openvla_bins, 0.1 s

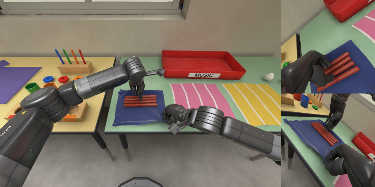R 125 133 543, -12 65 75, -37 -73 57, 0, tips 15 45 122, 21 56 125, 4 55 124, -13 52 122, -27 54 109. L 1 11 616, 6 82 57, 3 57 -82, 24, tips 15 -27 124, 21 -67 125, 4 -67 125, -13 -67 122, -28 -69 109. Base. Head 0 40. Camera 512, 0 -68 -74

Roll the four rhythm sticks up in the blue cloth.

128 128 128 128 128 128 0 128 128 128 128 128 128 128 128 128 128 128 128 128 128 128 128 129 128 128 128 128 64 128 128 128 128 128 128 128 128 128 128 128 128 128 128 128 128 128 128 128 128
